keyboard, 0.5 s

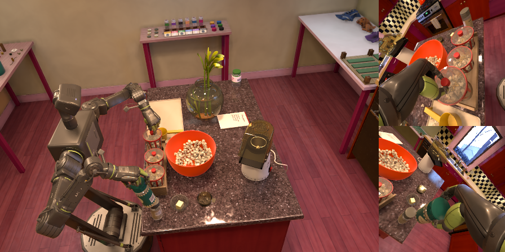R -292 1017 786, 21 98 0, 95 -20 25, 57, tips 16 10 124, 23 82 125, 6 82 125, -10 43 56, -22 41 51. L -294 1153 1263, 0 100 0, -65 0 76, 8, tips 15 -31 124, 15 -63 125, 7 -45 62, -10 -43 56, -22 -42 51. Base. Camera 2267, -5 66 75, 100 7 0

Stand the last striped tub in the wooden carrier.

R> x15 thumb 0 1 -1 middle 0 -1 0 L> d1 f14 x8 index -1 0 0
